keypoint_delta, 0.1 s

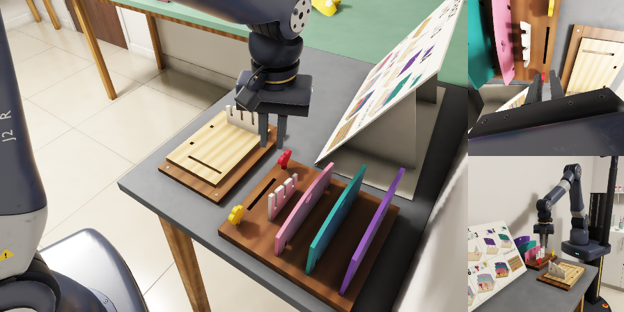R 43 390 437, -1 100 0, -97 -1 23, 17. Camera 516, -4 70 72, 100 6 0

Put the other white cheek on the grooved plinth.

R507507476500499493504499504
